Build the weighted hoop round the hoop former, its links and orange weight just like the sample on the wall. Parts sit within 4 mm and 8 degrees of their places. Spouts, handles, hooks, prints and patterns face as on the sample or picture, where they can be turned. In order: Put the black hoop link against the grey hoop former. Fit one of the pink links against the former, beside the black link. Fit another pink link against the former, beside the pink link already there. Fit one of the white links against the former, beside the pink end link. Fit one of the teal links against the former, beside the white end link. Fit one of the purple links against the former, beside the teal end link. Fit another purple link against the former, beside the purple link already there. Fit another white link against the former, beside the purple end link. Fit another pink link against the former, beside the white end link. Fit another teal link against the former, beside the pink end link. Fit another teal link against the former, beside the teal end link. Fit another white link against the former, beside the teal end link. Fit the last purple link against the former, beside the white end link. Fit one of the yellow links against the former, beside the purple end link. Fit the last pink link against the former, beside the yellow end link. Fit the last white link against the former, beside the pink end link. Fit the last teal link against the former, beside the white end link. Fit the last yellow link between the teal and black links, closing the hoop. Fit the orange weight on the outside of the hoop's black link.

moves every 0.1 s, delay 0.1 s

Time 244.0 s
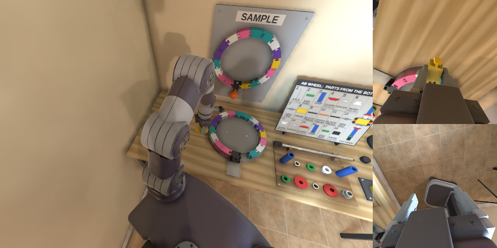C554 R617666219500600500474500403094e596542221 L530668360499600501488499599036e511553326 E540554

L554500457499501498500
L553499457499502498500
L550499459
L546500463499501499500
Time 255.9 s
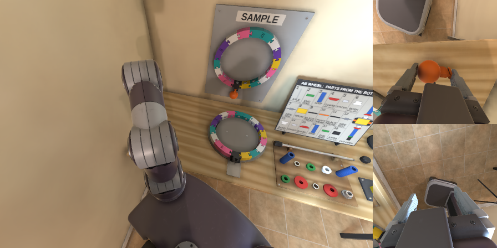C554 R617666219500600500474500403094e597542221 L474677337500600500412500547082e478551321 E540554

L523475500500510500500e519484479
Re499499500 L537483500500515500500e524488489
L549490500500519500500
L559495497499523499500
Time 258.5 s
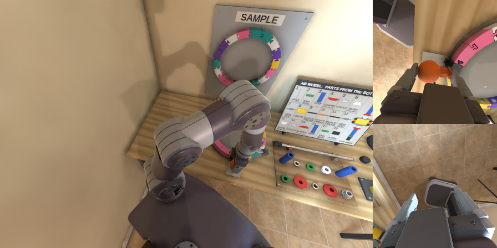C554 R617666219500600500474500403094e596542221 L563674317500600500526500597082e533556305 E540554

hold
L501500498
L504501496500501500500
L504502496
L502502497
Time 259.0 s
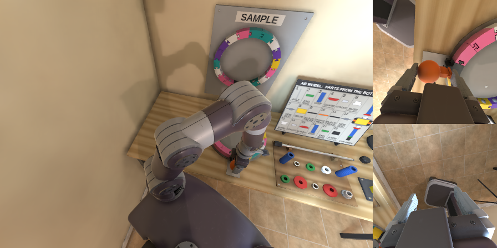C554 R617666219500600500474500403094e596542221 L565675316499600500527500596082e534557304 E540554

L500502498500500499500
L499502500
L499502500
L499502500
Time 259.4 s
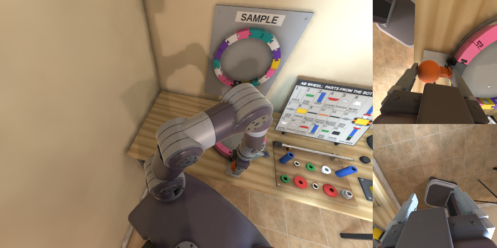C554 R617666219500600500474500403094e596542221 L565676316500600500527500596082e535558304 E540554

hold
hold
L499499500
L499497499
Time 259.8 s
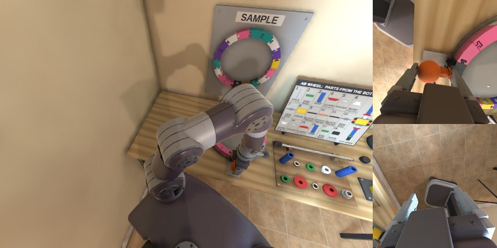C554 R617666220500600500474500403094e596542221 L565677316500600501527499596082e535558304 E540554

hold
L500497500
hold
L499498500
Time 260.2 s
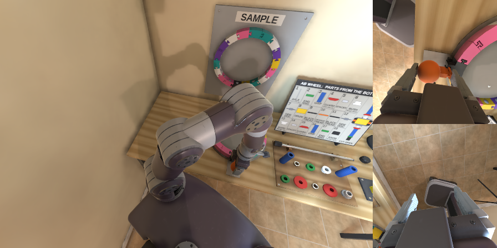C554 R617666219500600500474500403094e596542221 L565676316500600500527500596082e535558304 E540554

hold
L499497500
L499496500500499500500
hold
L498499499
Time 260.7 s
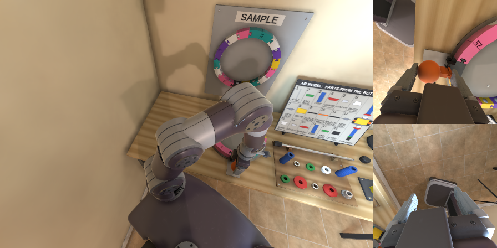C554 R617666219500600500474500403094e596542221 L565675316500600500526500597082e534557304 E540554

L498501499
L498502499
L499502500
L499502500
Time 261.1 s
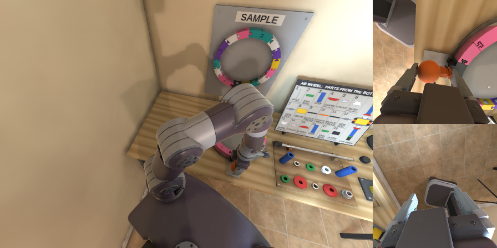C554 R617666219500600500474500403094e596542221 L565677316500600500526500597082e535558304 E540554

hold
hold
hold
L499499500
L499497500
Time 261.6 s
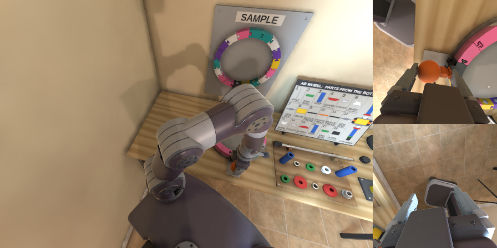C554 R617666220500600500474500403094e596542221 L565677316500600501526499597082e535558304 E540554

hold
hold
hold
L499497501
L499496502500501500500
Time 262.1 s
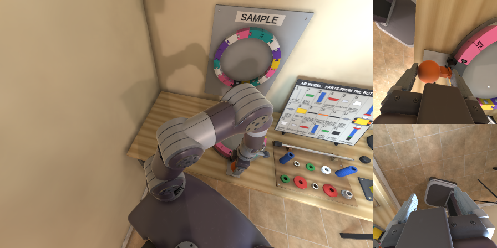C554 R617666219500600500474500403094e596542221 L565676316500600500526500597082e534558304 E540554

hold
L499499500
L499500499
L499501499
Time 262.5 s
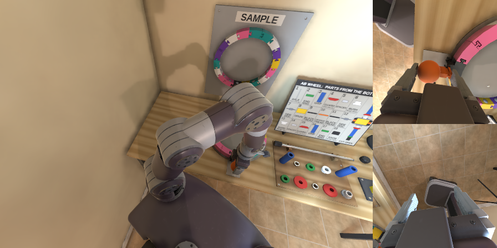C554 R617666219500600500474500403094e596542221 L565676316500600500527500596082e535558304 E540554

L499502500
L499503500
hold
hold
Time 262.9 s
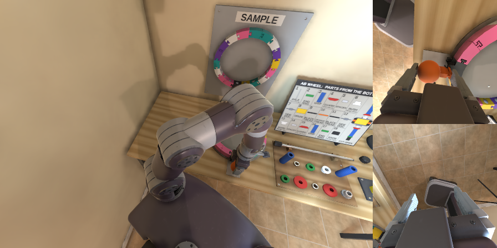C554 R617666220500600500474500403094e596542221 L565677316500600501527499596082e535558304 E540554

hold
L498499500
L498497500
hold
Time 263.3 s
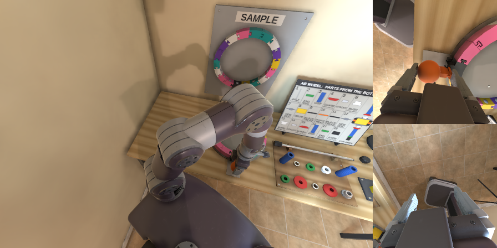C554 R617666219500600500474500403094e596542221 L565676316500600500527500596082e535558304 E540554

hold
hold
L499497499
L499495499
L499496499
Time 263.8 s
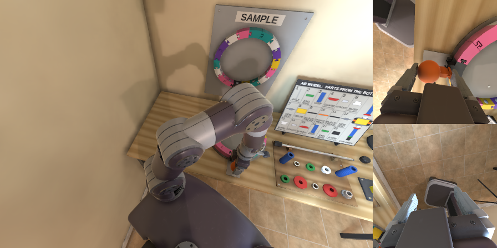C554 R617666219500600500474500403094e596542221 L565676316500600500527500596082e534558304 E540554

L499499499
L499501499
L499502500
L498502500
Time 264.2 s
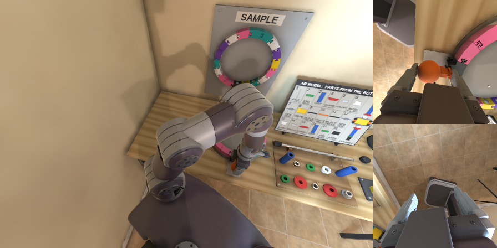C554 R617666219500600500474500403094e596542221 L565676315500600500527500596082e535558304 E540554

L498502500
hold
hold
hold
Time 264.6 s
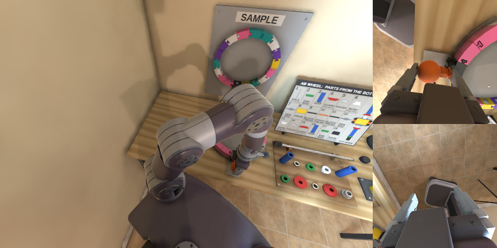C554 R617666220500600500474500403094e596542221 L565677316500600501527499596082e535558304 E540554

L499499500
L499497500
hold
L499497500
hold
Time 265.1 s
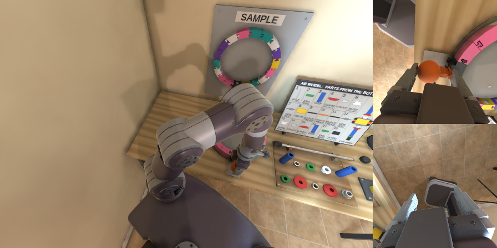C554 R617666219500600500474500403094e596542221 L565676316500600500527500596082e535558304 E540554

hold
L500497501
L500496502
hold
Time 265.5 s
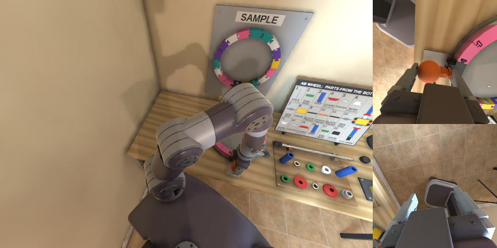C554 R617666219500600500474500403094e596542221 L565676316500600500527500596082e534558304 E540554

L499499500
L499501499
L499502499
L499502500
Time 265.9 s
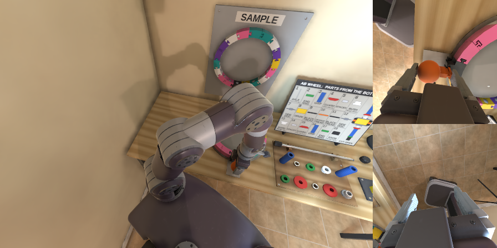C554 R617666219500600500474500403094e596542221 L565676316500600500527500596082e535558304 E540554

L499502500
hold
hold
hold
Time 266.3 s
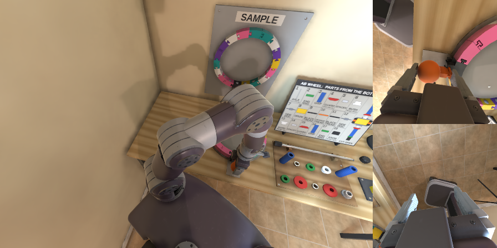C554 R617666219500600500474500403094e596542221 L565677316500600500527500596082e535559304 E540554

L498500499
L498501500500501500500
L499501502
L500501504499499500500
L500503504
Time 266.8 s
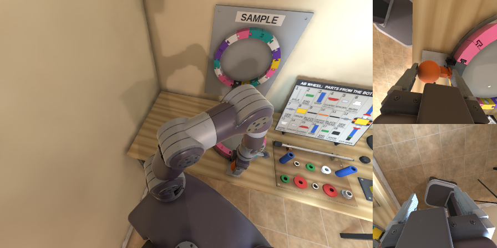C554 R617666220500600500474500403094e596542221 L565678317500600501528499596082e535559305 E540554

L499505502
L499507501
L499507501
L499506501
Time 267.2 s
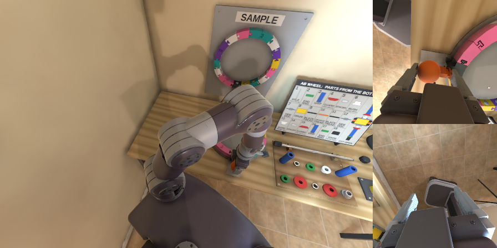C554 R617666220500600500474500403094e596542222 L566679318500600501526499596082e537560306 E540554

hold
hold
hold
L499499501500500500500
hold
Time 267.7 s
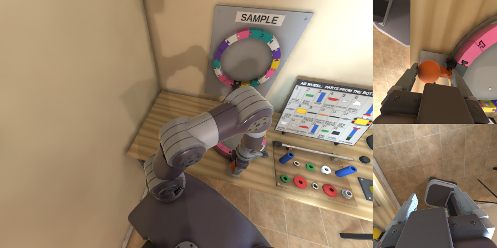C554 R617666220500600500474500403094e596542222 L566680317500600501527499596082e536561306 E540554

hold
hold
L499498500
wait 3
L499499500500500500512
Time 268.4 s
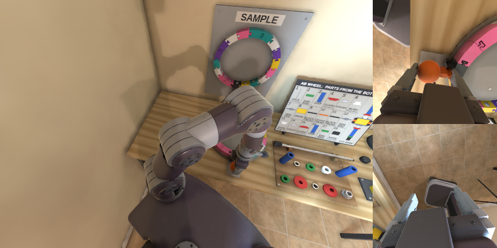C554 R617666219500600500474500403094e596542221 L566680317500600501526499596082e536561305 E540554

hold
hold
hold
L499497500
L499484500
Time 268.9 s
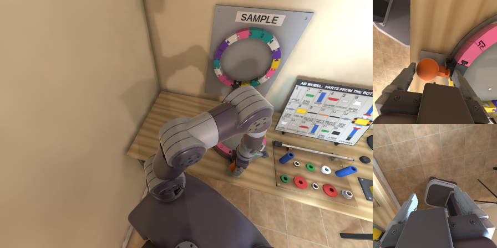C554 R617666219500600500474500403094e596542221 L566679317500600501526499596094e536560305 E540554

L499475498
L496484489
L493499482
L495507487
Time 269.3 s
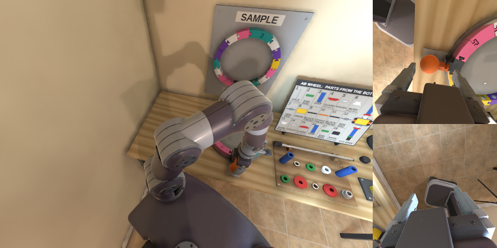C554 R617666219500600500474500403094e596542221 L565673314500600501526499596094e533556302 E540554

L498509495
L499511500499500500500
L499511501
L498513501
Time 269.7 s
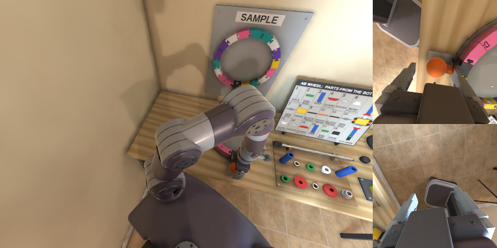C554 R617666220500600500474500403094e596542221 L564676312500600501526499596094e535557302 E540554

L498515500
L498513499
L498511499
L498508498
